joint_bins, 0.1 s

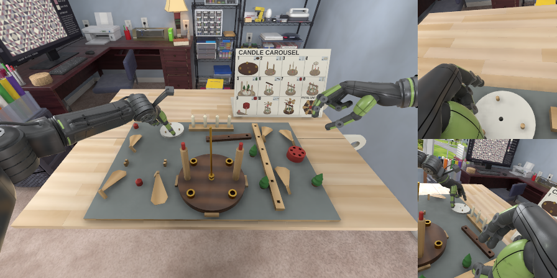R joints 68 74 -48 93 -50 66 159, 471 -285 239, -3 55 -84, 72 59 37, 27, tips 15 26 124, 24 68 125, 7 68 126, -10 40 66, -22 39 59. L joints 87 32 -97 72 54 -50 94, 695 169 50, 22 -37 -90, -87 -50 -1, 72, tips 15 12 123, 15 -106 124, 6 -44 74, -10 -40 66, -22 -40 59. Torso joints 422. Base. Head 0 42. Camera 107 -1 498, 74 0 -67, 0 -100 0

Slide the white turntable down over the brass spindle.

128 128 128 128 128 128 128 69 128 128 128 128 128 128 128 128 128 128 128 128 128 128 128 125 126 128 126 126 130 129 191 128 128 128 128 128 128 128 128 128 128 128 128 128 128 128 128 128 128 128 128 128
